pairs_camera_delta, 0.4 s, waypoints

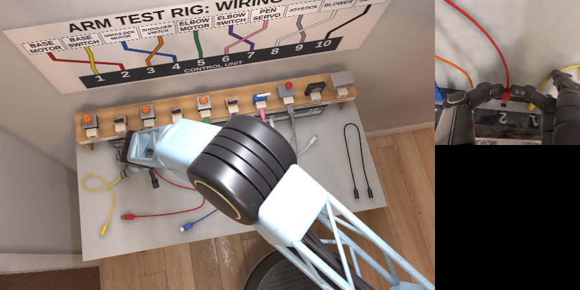R -221 41 1162, -9 11 99, -95 29 -12, 9, tips 0 -18 158, 30 95 176, 0 14 161, -30 94 177. Base. Camera 1157, 0 -30 -96

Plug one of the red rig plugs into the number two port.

position x=+0 y=+3 z=-1 rotation rx=+0.0 ry=+0.1 rz=-0.1 grip=-9 thumb thumb_x=+0 thumb_y=+15 thumb_z=-9 index index_x=+0 index_y=+0 index_z=+0 middle middle_x=+0 middle_y=-24 middle_z=-16 ring ring_x=+0 ring_y=+0 ring_z=+0 | base forward=+0 left=+0 turn_left=+0.0
